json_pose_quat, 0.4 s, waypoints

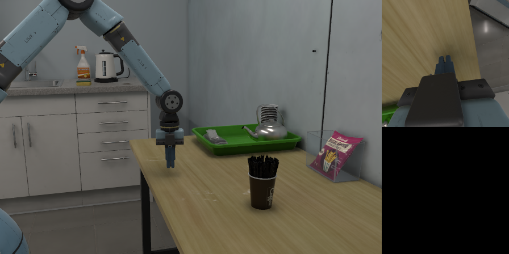R 460 559 793, 4 -4 -100, -84 -54 -1, 5. Camera 1141 -512 1217, -48 85 -22, 87 49 0
{"arm": {"position": [0.460, 0.559, 0.793], "rotation": [0.008, 0.877, -0.479, 0.024], "gripper": 0.005}}

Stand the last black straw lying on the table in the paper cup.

{"arm": {"position": [0.471, 0.554, 0.958], "rotation": [0.066, 0.874, -0.412, 0.250], "gripper": 0.007}}
